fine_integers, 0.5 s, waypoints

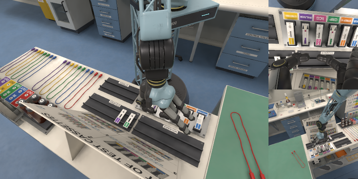R 551 -355 50, 6 4 -100, 79 60 7, 21, tips 0 -23 158, 30 123 158, 0 21 161, -30 124 157. Camera 818 -538 565, -62 22 -75, 40 92 -5
55106,-35549,4967,13777,27822,993,2073,0,-2330,15820,3034,12328,15834,0,2073,16064,-3034,12429,15700

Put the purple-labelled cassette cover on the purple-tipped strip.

47687,-46534,4544,13933,27816,840,2080,0,-2324,15856,3034,12517,15677,0,2082,16056,-3034,12436,15736
